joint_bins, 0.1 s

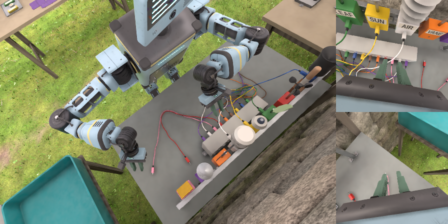R joints 115 86 -91 128 60 -84 82, 443 -468 138, 38 -31 -87, -63 -78 0, 26. L joints 119 12 -79 106 65 -100 86, 503 -12 226, 50 -2 -86, -4 -100 -1, 26. Torso joints 414. Base. Camera 681 -303 972, -40 14 -90, 61 77 -16

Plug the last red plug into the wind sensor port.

128 129 128 127 128 129 127 60 128 127 128 127 128 128 128 60 128 128 125 128
